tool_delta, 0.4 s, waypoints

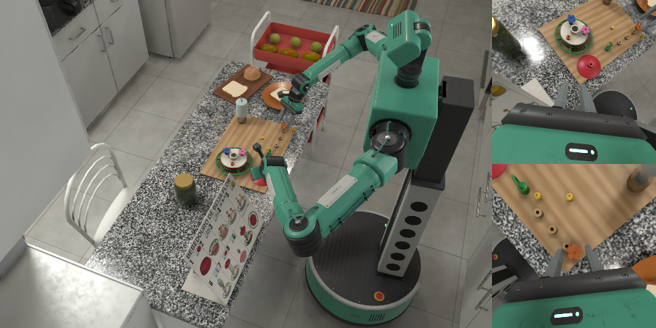R 161 1590 1665, -34 91 -24, -59 -1 81, 44. L 33 1447 1220, -21 82 53, 92 -1 38, 22. Base. Camera 1647, -1 75 66, 100 1 0

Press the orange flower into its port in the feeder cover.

R493499517503500494500 L500500500500500500500 B500500500
